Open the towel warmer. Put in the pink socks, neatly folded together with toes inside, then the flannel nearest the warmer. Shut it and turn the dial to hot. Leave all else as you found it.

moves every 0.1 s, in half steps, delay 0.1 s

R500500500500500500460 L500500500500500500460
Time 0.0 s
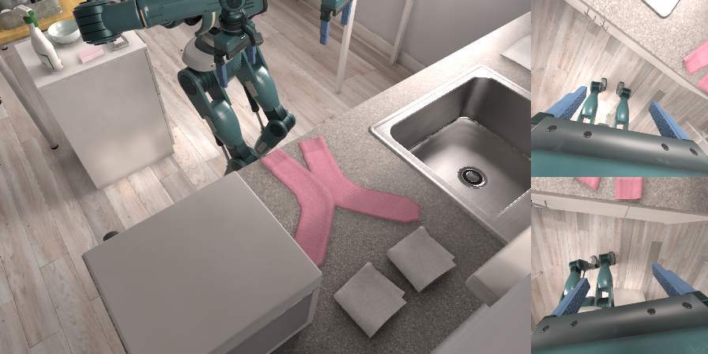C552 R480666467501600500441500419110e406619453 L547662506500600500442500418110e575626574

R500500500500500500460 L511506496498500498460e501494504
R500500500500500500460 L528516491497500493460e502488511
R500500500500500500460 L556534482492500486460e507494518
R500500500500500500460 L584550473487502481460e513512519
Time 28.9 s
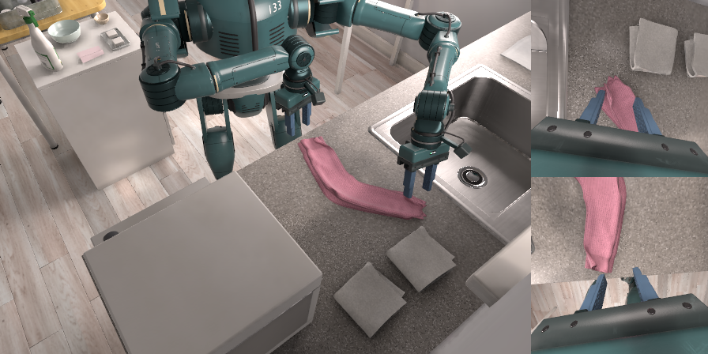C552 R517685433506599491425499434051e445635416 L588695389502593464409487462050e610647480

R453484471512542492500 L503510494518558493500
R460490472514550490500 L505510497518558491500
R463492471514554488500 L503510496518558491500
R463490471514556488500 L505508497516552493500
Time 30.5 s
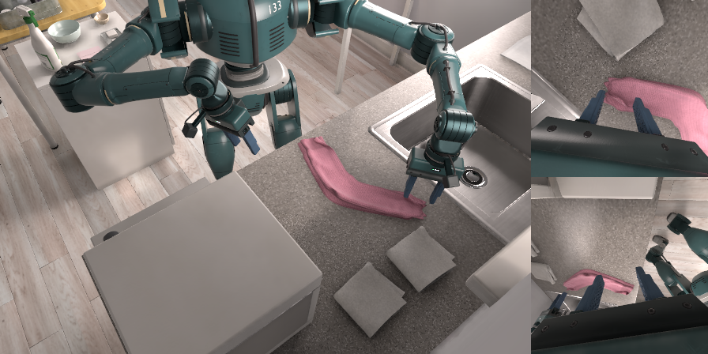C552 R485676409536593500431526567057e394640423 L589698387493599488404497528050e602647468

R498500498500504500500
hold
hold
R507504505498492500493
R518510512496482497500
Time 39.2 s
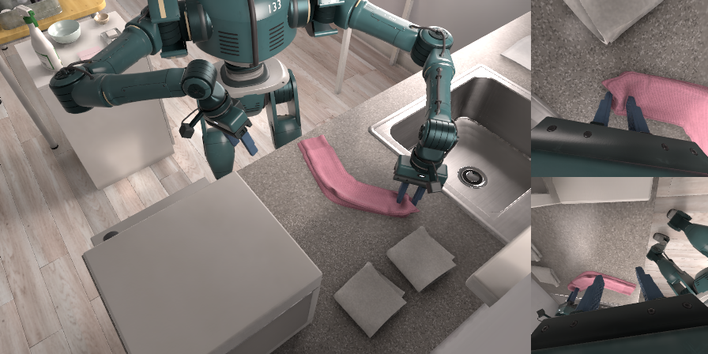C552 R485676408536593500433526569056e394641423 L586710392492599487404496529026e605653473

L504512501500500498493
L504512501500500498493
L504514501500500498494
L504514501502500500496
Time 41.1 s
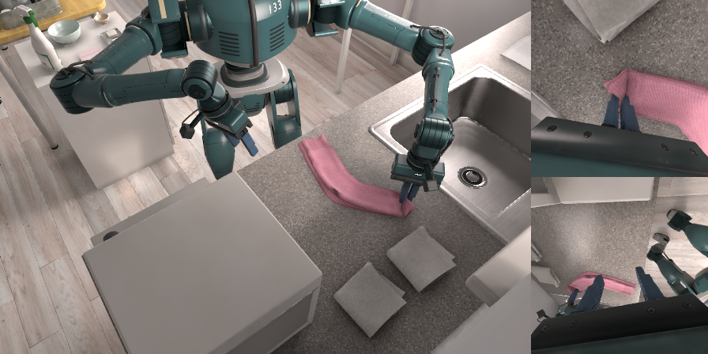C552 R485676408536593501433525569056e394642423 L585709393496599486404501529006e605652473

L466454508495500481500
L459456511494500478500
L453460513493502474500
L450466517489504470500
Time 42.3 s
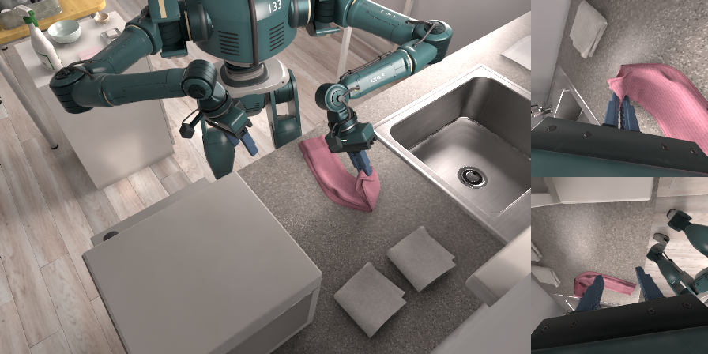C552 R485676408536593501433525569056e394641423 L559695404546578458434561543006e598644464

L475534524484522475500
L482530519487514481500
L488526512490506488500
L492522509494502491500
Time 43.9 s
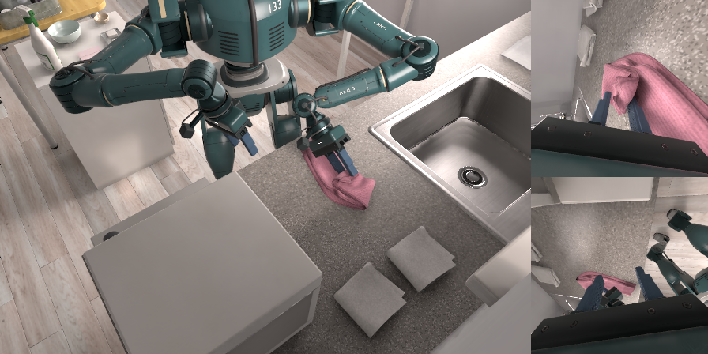C552 R485676408536593500433525569056e394641423 L553705410554558440457581540030e592651458

L488472512e493480493
L485464515500500502520e491476492
L485462514505498507500
L493468505512496514500e513472508
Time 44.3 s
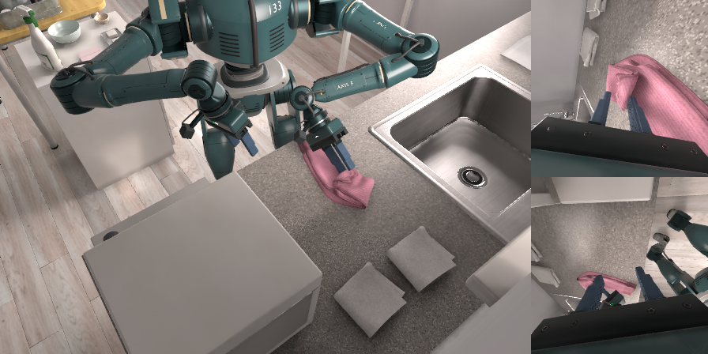C552 R485676408536593501433525569056e394642423 L550700412554559440457581540034e591647457

Re498492502 L508482489519494528500e530462526
L521494477527492540500e543470543
L528502469533490549500e549496552
L529500463536488556500e544514549
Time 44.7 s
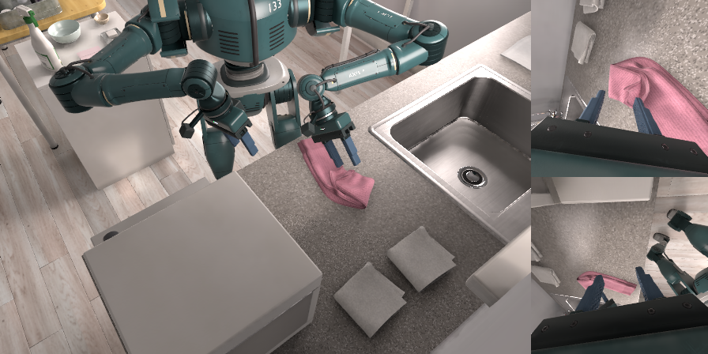C552 R485676408536593501433525569056e394641423 L551696411544575451441565548051e597641462

L532500461536488558500
L529498463536488558500
L527498464534490555500
L524496468532490549500
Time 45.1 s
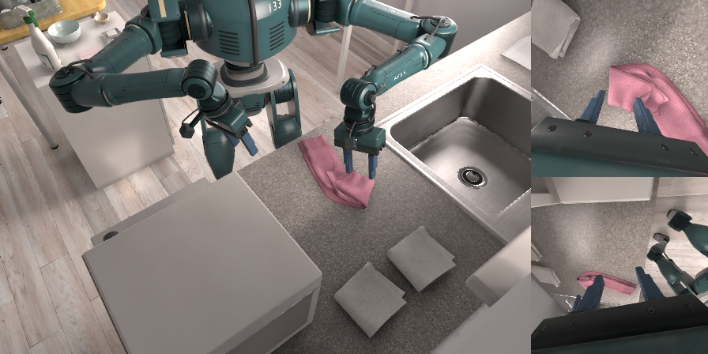C552 R485676408536593500433525569056e394641423 L557696403510597476419522554051e604644470

L519496475524492537500
L511498484516496525500
L505498493508498514500
hold
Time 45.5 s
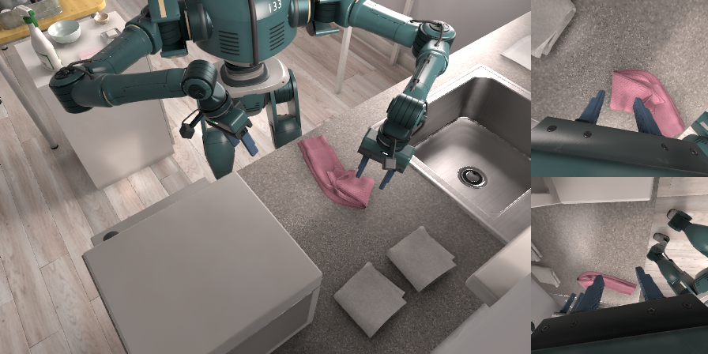C552 R485676408536593500433525569056e394641423 L562695398483598494414488550051e603647469

hold
hold
L500506500
L498536502500500498500
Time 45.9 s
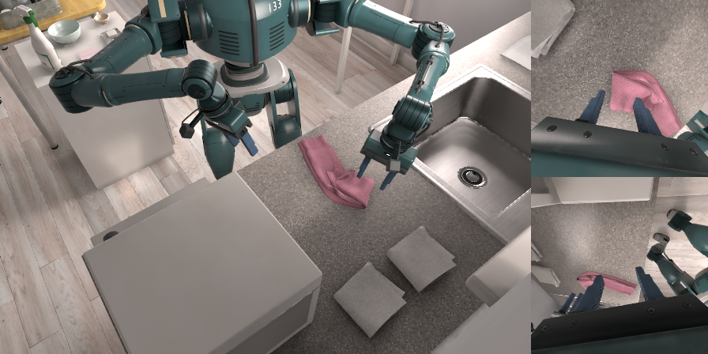C552 R485676408536593500433525569056e394641423 L562695397480598495415486550051e602647469

L493564503
L493566503
L496548501500498500500
L498528502
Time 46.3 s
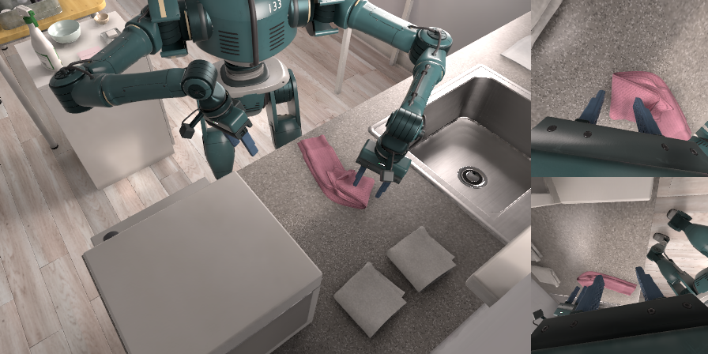C552 R485676408536593500433525569056e394641423 L561705398481598495414486550051e602651469

L500514500
L500508500
L500508500
L495508503
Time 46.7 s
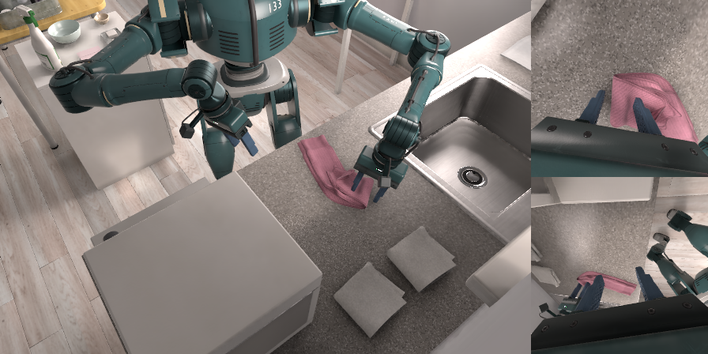C552 R485676408536593500433525569056e394641423 L560709398481598495414486549051e602653469

L493508505500500498493
L491506506
L489504506
L491504506500500500493
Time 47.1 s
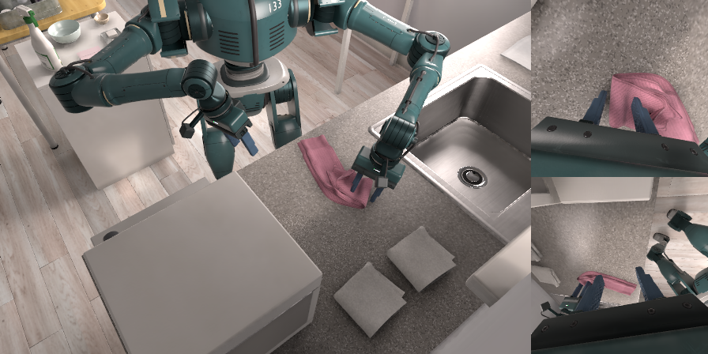C552 R485676408536593500433525569056e394641423 L559710398482598495414487549044e602653469

L491504506
L495504503500500500493
L498506502
L502508500500500500493
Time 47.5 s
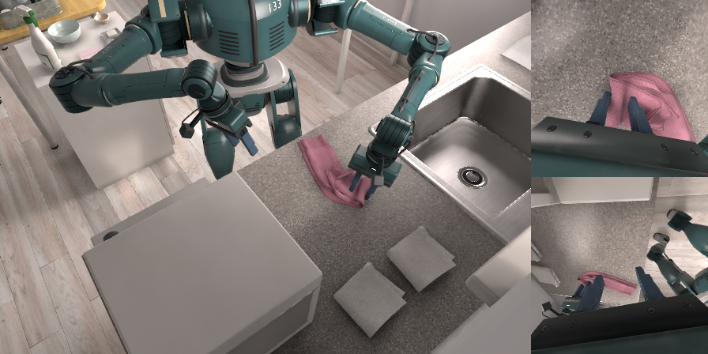C552 R485676408536593500433525569056e394641423 L557710399482598495414487549030e602654469

L502508500
L502508500500500498493
hold
L504510501500500498494
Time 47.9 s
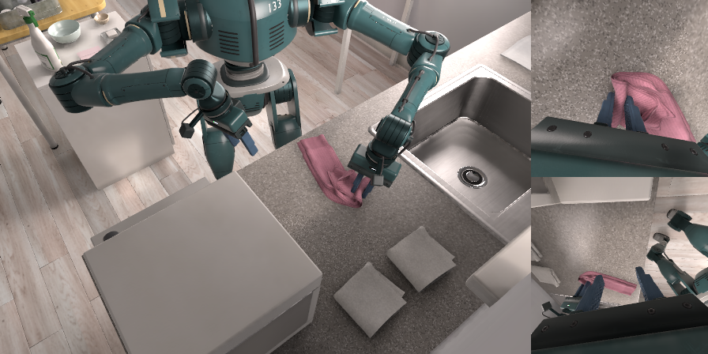C552 R485676408536593500433526569056e394641423 L557710399481598495414486549017e602654469

hold
L504510501500500500496
hold
L504510501500500498497
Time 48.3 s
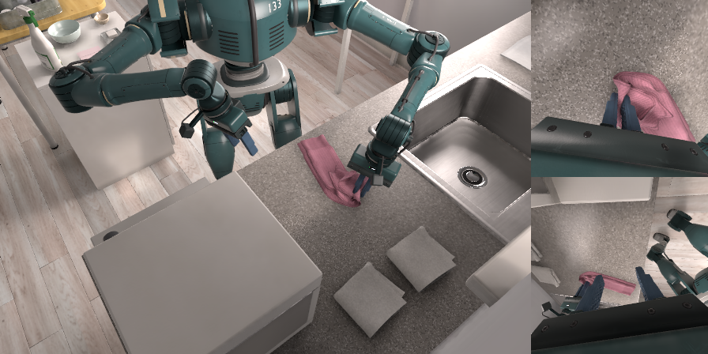C552 R485676408536593500433526569056e394641423 L557709399482598495414487549009e602654469

hold
hold
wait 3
L505506497
L510502490
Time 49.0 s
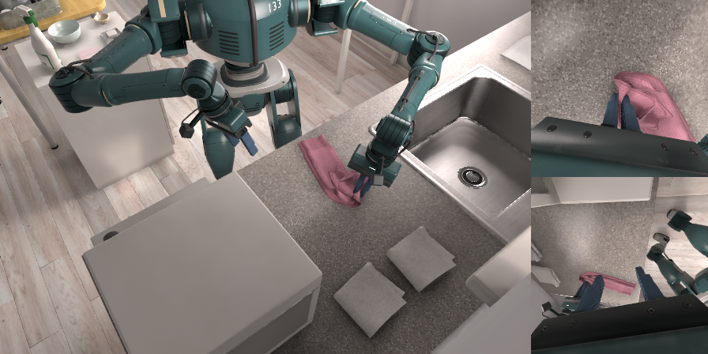C552 R485676408536593500433526569056e394641423 L557709399481598494414487549007e602654469

L516498479
L520494469
L521492465
L518492467
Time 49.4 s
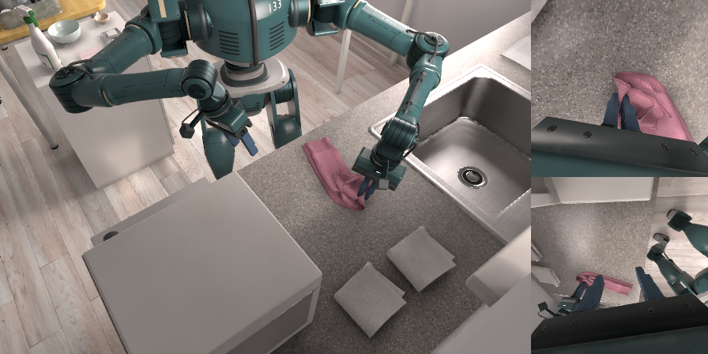C552 R485676408536593500433525569056e394641423 L560709396482598495414487549007e600653467

L512486482
L505476497498504498500
L496460511497508493500
L490448521496510491500
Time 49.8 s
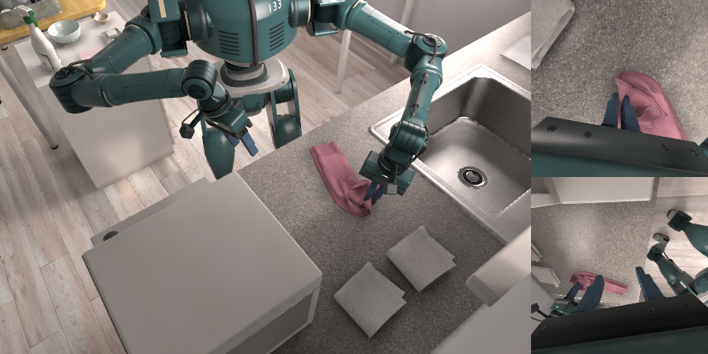C552 R485676408536593500433525569056e394641423 L562706392482598495415487550007e599652465

L483444525494514491500
L476446528494518489500
L469448533492524486500
L462448538491528484500
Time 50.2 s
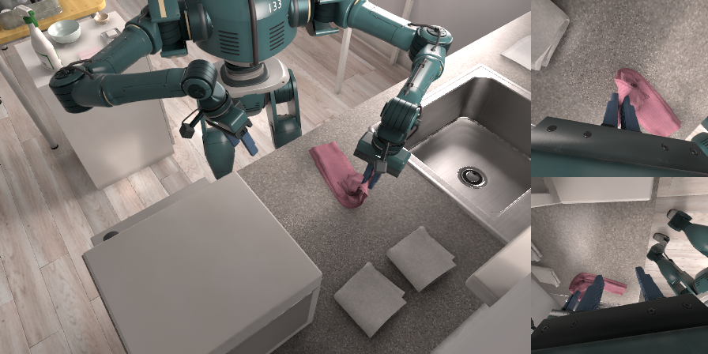C552 R485676408536593500433525569056e394641423 L559695397489599492419495559007e601647467

Re500500500 L459460547491530482500e505472507
L457472553489532482500e505474507
L461486556489534484500
L465496555489534484500
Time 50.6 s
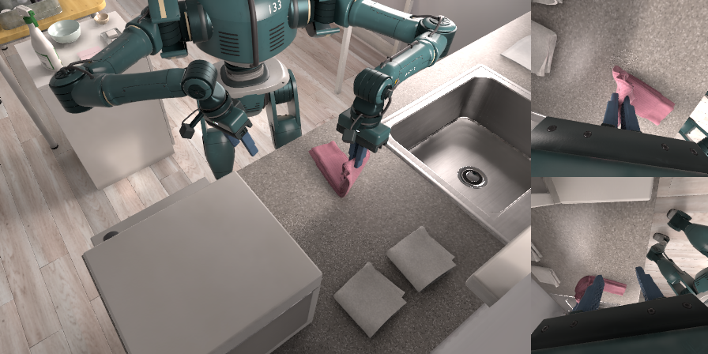C552 R485676408536593501433525569056e394641423 L550686406499599486434510575007e602642468

L472508554485534483500
L476518552483538485500
L482528552480538486500
L485534548480536486500
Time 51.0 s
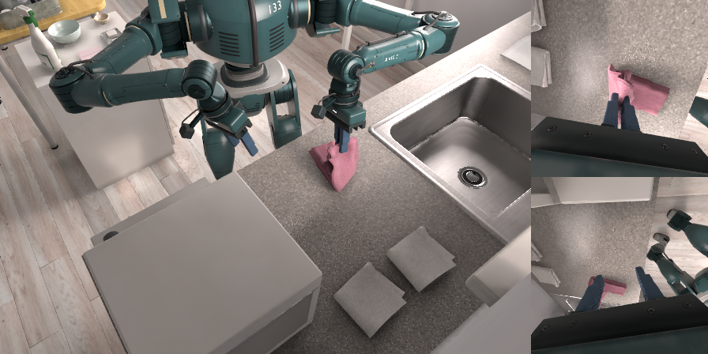C552 R485676408536593501433525569056e394641423 L544687418506596475457526587007e604641471

L488540541482530488500
L490544533483526491500
L491544529485522493500
L491540529487518493500
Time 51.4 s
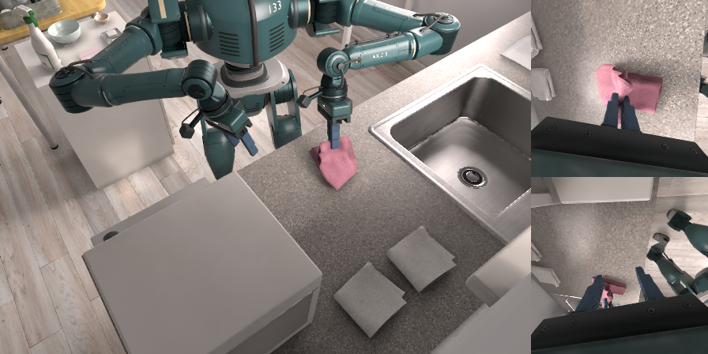C552 R485676408536593501433525569056e394641423 L541695426507591460480541589007e607645476

L491536529491512496500
L491530527492508499500
L494524521494506501500
L497516514496504499530
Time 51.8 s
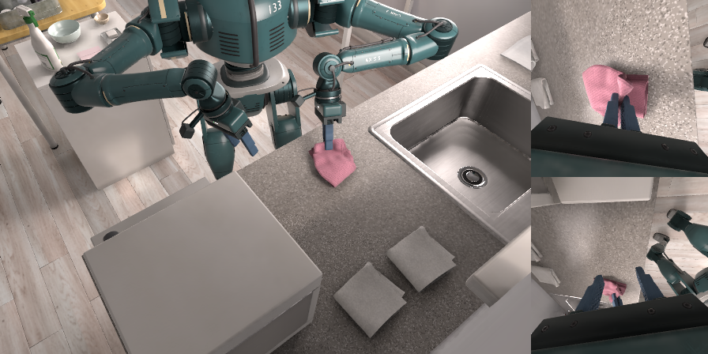C552 R485676408536593501433525569056e394641423 L539703432506588452490548587007e609650478

Le502496500
L498502502
hold
hold
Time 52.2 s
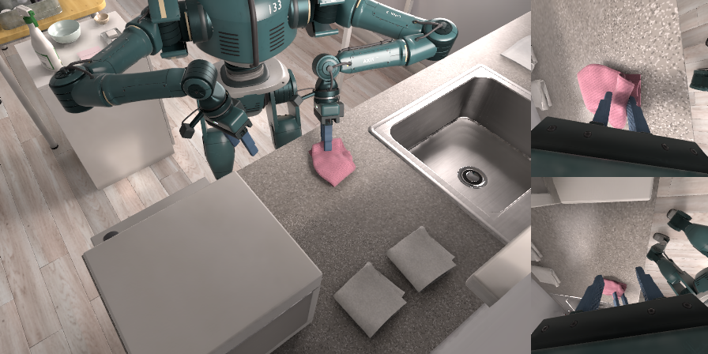C552 R485676408536593500433525569056e394641423 L539705434505587450492550586027e609651479

hold
hold
L502498500
hold
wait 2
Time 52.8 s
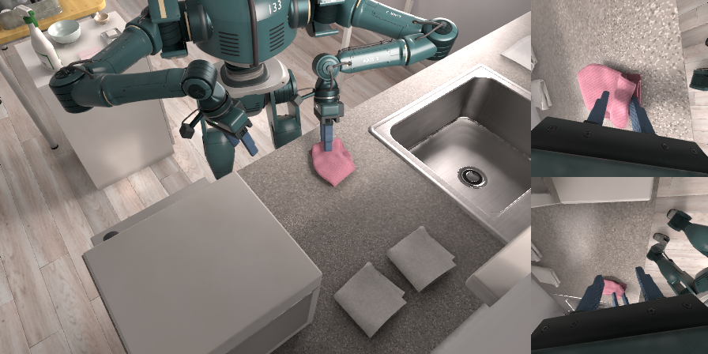C552 R485676408536593500433525569056e394641423 L539705434505587451492550586037e609651479

L500492502504500501500
L499482506510500502500
L499466508518502501500
L500456510524500502540
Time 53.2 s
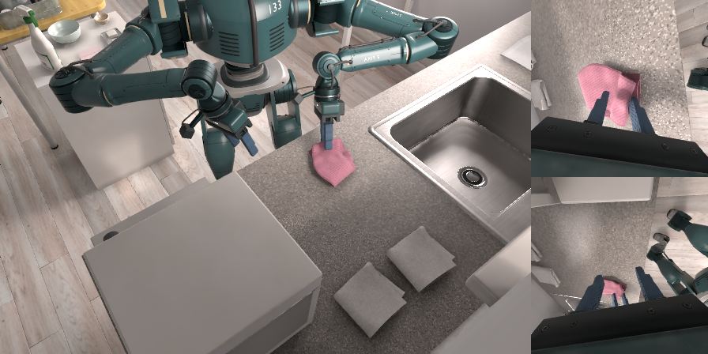C552 R485676408536593500433525569056e394641423 L539703435505588453492547588037e609649479

L505450505524494504540
L513454494519486508540
L530464471510468510539
L548474450500450512500
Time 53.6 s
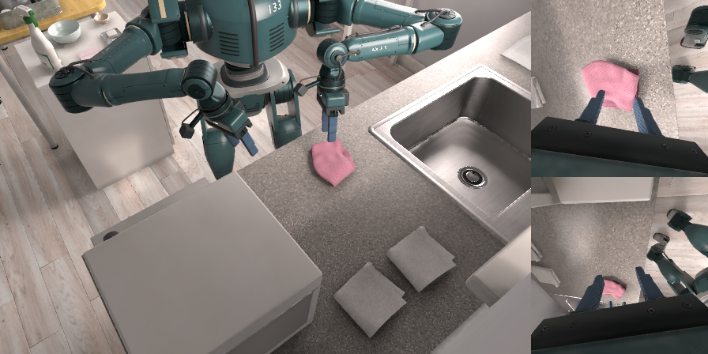C552 R485676408536593500433525569056e394641423 L540693435503595468487532594055e609643479

R504500501500502500500 L559482434492440513500
R511502506500506502500 L564486429488434512500
R533506518497514504500 L567486427488432512500e505496507
R555512533497522507500 L569486427488432512500
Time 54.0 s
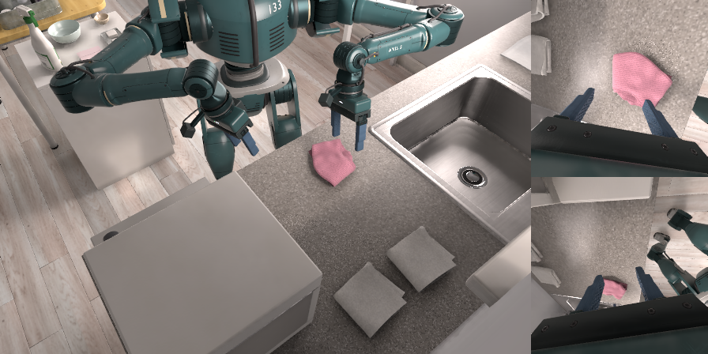C552 R486676408535594500434525571056e395641422 L552689423508594467448532579085e611643482

R573514542496530509500 L566486429488436512500
R581518546498534512500 L564488433488438510500
R586518551496536511500 L562488432488438510500
R590518554496538511500 L559488436488440510500
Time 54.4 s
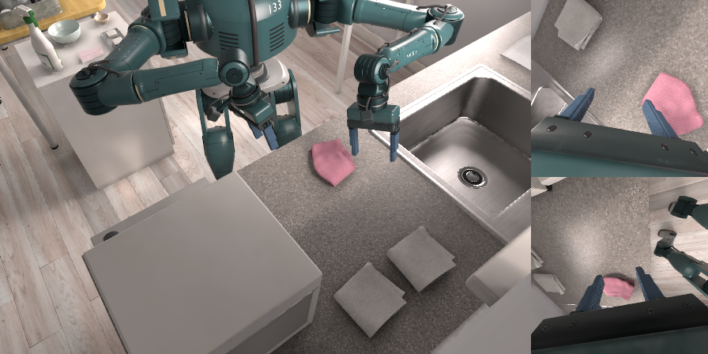C552 R500679416528596491447523582056e411637417 L566686408516592464415531543085e610643480

R590520552496536511500 L548490450490454508500
R587526547498530510500 L533492467493468505500
R580534538499520506500 L515496485496484501500
R572540528500510502500 L503498494
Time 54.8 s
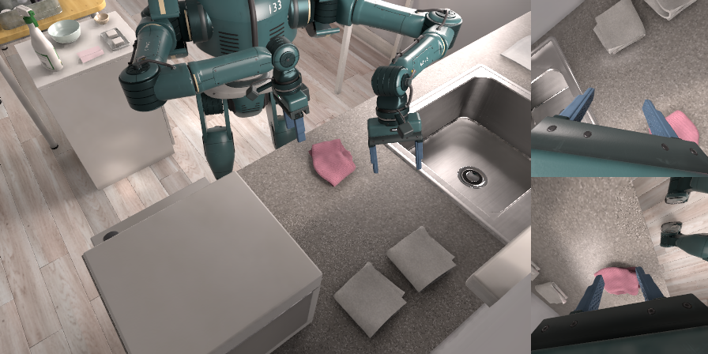C552 R519684427516597484467521592056e438633415 L576684398522591465404527508085e608643476

R565544522
R559544519
R546534515
R531522510
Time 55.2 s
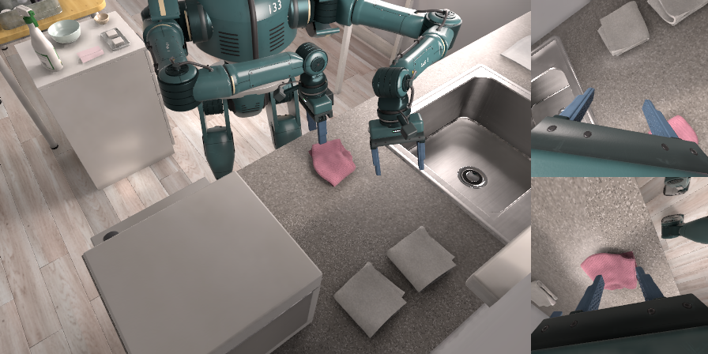C552 R533693432514597483471521594056e454637419 L576683397523591465404527506085e608643476

R515510505
hold
hold
hold
